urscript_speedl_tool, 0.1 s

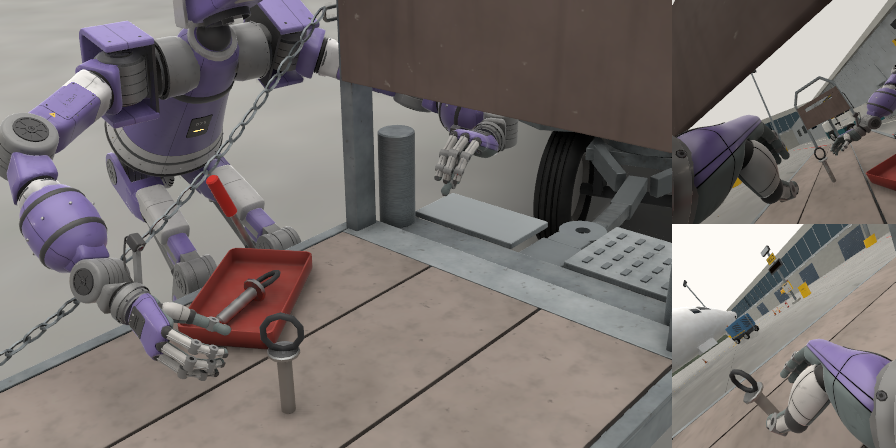R -199 646 1004, 93 37 3, 4 -2 -100, 56, tips 15 11 124, 21 82 126, 4 82 125, -13 83 122. L 166 551 1346, -48 61 -63, 22 78 59, 34, tips 15 -22 124, 21 -71 126, 4 -72 125, -12 -72 122. Camera 1280, -2 42 91, 100 5 0

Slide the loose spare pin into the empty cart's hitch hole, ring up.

speedl(in_tool([-0.015, 0.036, 0.030, -0.04, 0.07, 0.07]), a=5) # right
rq_move(106) # right
set_thumb([0.000, 0.000, 0.000]) # right
set_index([0.000, 0.000, 0.000]) # right
set_middle([0.000, 0.000, 0.000]) # right
set_ring([0.000, 0.000, 0.000]) # right
speedl(in_tool([0.000, 0.000, 0.000, 0.00, 0.00, 0.00]), a=5) # left
rq_move(164) # left
set_thumb([0.000, 0.000, 0.000]) # left
set_index([0.000, 0.000, 0.000]) # left
set_middle([0.000, 0.000, 0.000]) # left
set_ring([0.000, 0.000, 0.000]) # left
